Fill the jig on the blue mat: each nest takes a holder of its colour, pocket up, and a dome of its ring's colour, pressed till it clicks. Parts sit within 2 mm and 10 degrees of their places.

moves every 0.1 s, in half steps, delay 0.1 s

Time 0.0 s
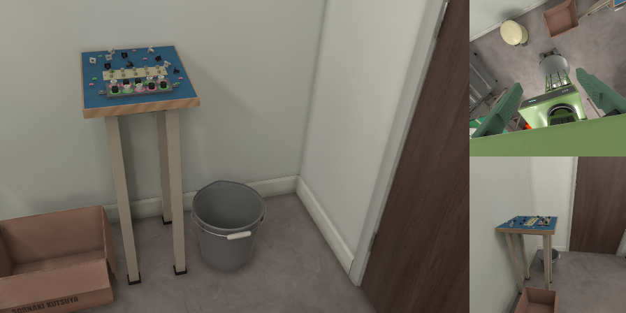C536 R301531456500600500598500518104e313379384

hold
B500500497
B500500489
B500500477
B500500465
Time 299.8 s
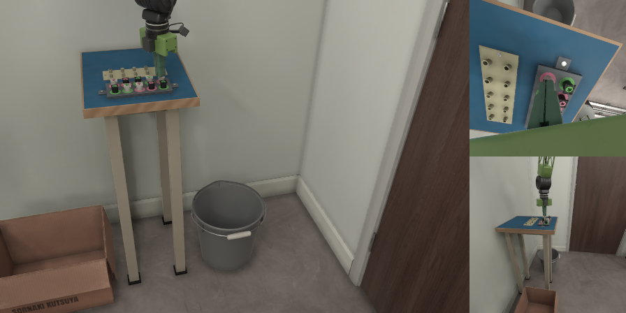C536 R450647549500600500573500432000e417484503

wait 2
R500502500
R500504500
R500508500
R500514500
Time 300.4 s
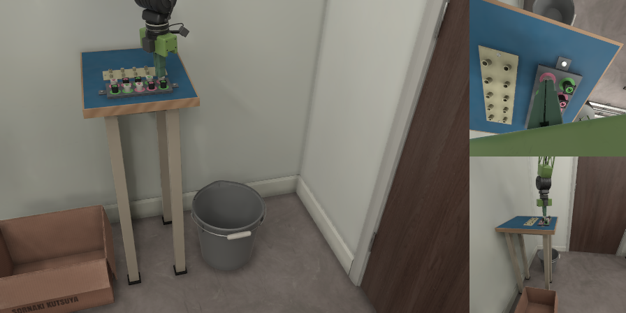C536 R450648549500600500573500432000e417484503

R500522500
R500528500
hold
hold
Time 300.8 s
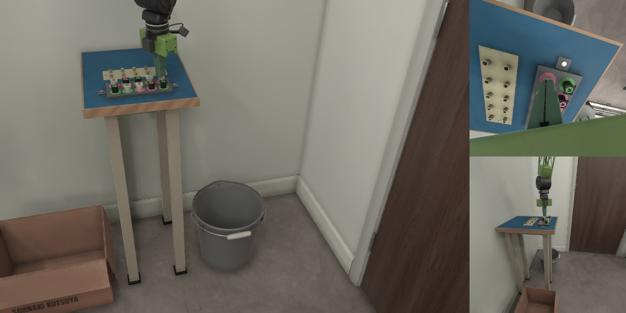C536 R450648549500600500573500432000e418484503

R500510500
R500490500
R498464499
R497440497
R492434493
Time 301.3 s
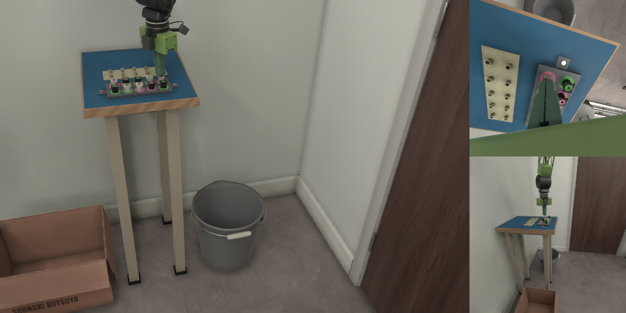C536 R450645549500600500573500432000e417481502

R486438490500500500540
R477444485500500500540
R471450479500500500540
R464464473500500500540
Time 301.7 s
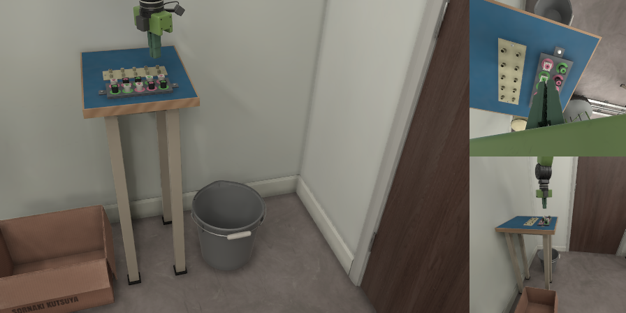C536 R447631547500600500573500432008e412469497

R459482469499500502540
R467500478499500502535
R483512489
R493510496
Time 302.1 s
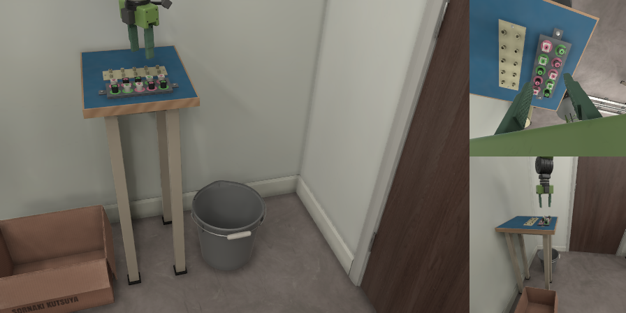C536 R439626541500600500573500432064e408462495

hold
R500502500
hold
hold
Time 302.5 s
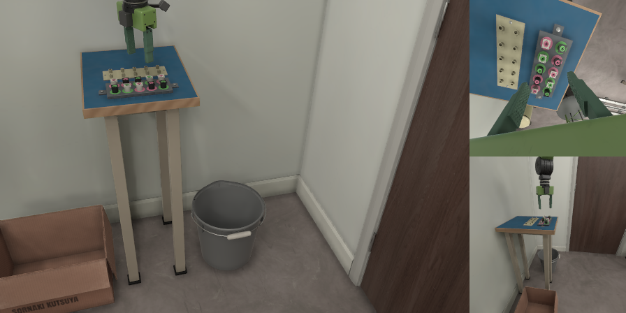C536 R438627541500600500573500432070e408462495

hold
hold
R500500500
hold
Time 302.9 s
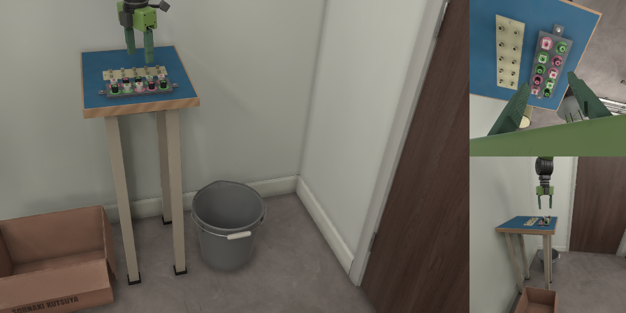C536 R439628541500600500573500432070e408462495

hold
hold
hold
hold
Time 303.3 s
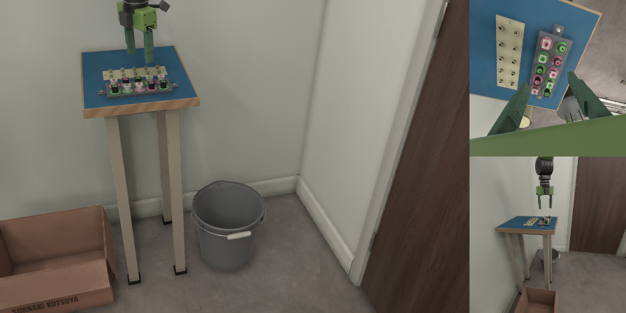C536 R439628541500600500573500432070e408462495

done
